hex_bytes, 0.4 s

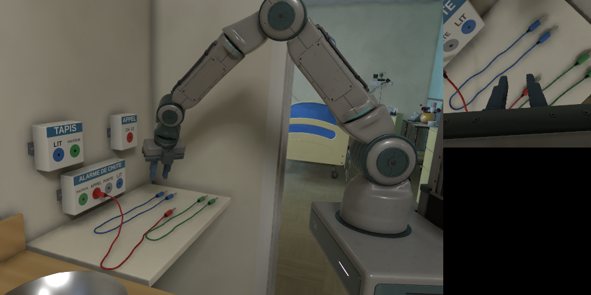R -174 285 922, -21 91 37, 87 1 49, 28. Base. Camera 408, 1 20 98, 100 -5 0

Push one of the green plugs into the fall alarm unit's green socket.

8A3AE986166B804B53BE8800800800
